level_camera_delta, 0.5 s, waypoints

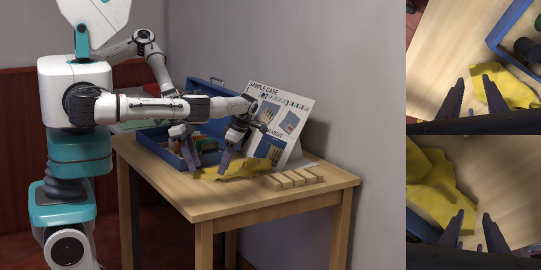R 74 693 1765, -29 95 13, -31 4 -95, 40. L -29 694 1793, 32 95 -8, 31 -2 95, 40. Base. Camera 744, 0 31 95, 100 0 0

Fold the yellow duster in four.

R502538505500499500504 L504538499500499499504 B499500500
